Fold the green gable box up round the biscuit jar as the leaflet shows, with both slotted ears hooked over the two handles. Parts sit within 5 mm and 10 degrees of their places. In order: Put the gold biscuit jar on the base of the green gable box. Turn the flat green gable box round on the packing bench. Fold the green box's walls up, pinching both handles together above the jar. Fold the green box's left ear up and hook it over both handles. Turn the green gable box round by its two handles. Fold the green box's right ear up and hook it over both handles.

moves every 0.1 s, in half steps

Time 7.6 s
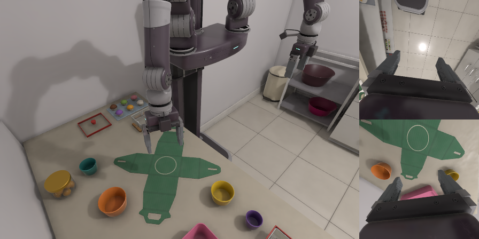C541 R480624358501598481595505531094e489505402 L621607445500600500578500562094e599494480

R376516457488518499500
R377514460487518500500
R378514458489518501500
R378514458490520500500
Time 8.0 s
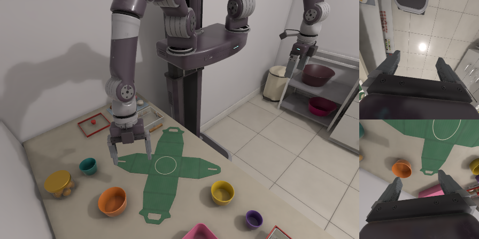C541 R455628349500597474598505518094e474514401 L621607445500600500578500562094e599494480

R378514458488520499500
R376514464488518499500
R374514470487518500500
R373516487487520500500
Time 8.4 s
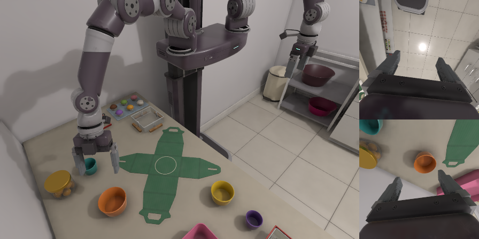C541 R429632341498594467600504505094e460526400 L621607445500600500578500562094e599494480

R373518507486522499500
R377516531486522499500
R382516548488522499500
R391518555488522499500
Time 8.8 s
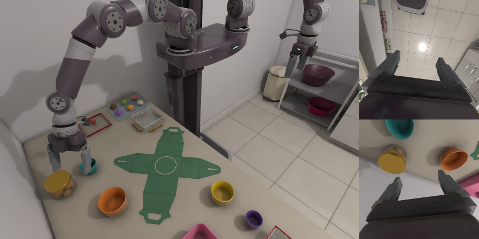C541 R404636348494592460599502489094e447536406 L621607445500600500578500562094e599494480

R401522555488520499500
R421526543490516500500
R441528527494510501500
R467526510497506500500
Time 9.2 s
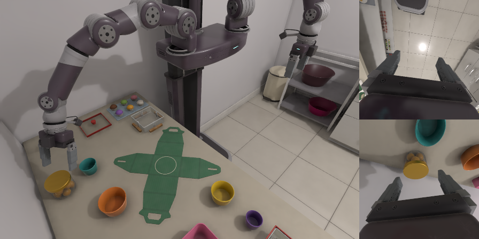C541 R389642355491589456598500480094e439545413 L620607445500600500578500562094e599494480

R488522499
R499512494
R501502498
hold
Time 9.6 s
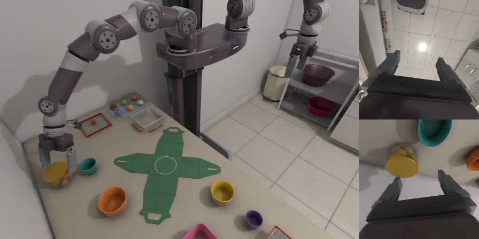C541 R388644354490589456598500479094e438550413 L621607445500600500578500562094e599494480

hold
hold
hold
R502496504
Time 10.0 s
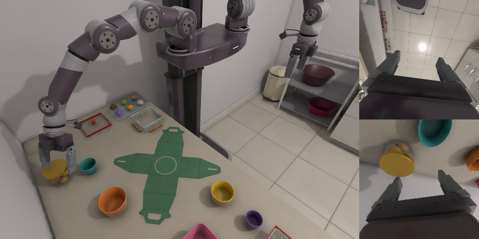C541 R388644354490589456598500479094e438550413 L620607445500600500578500562094e599494480

hold
hold
hold
R487502517
